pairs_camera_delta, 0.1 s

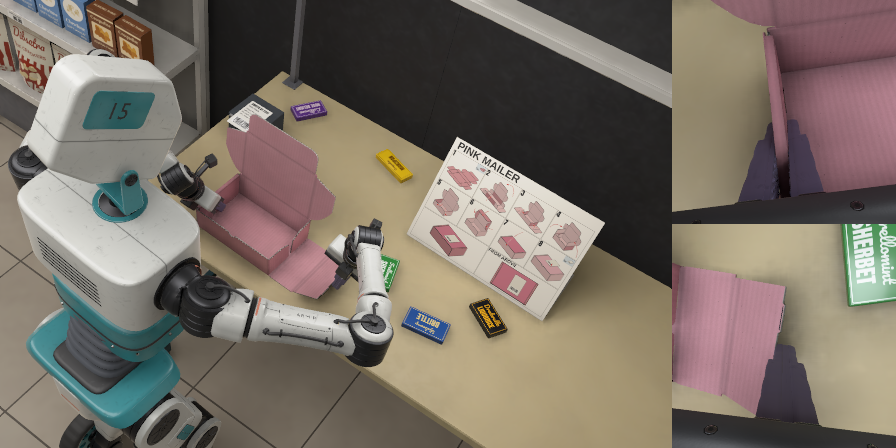R 5 147 1953, -24 43 87, 76 64 -10, 0. L -315 -51 2083, 23 21 95, 80 52 -31, 9. Base. Camera 1635, 11 -62 -77

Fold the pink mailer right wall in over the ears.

R: position x=-13 y=-22 z=-9 rotation rx=-0.3 ry=-0.3 rz=+0.2 grip=+40 | L: position x=-3 y=+7 z=+6 rotation rx=-1.5 ry=-1.0 rz=+0.6 grip=-9 | base forward=+0 left=+0 turn_left=+0.0
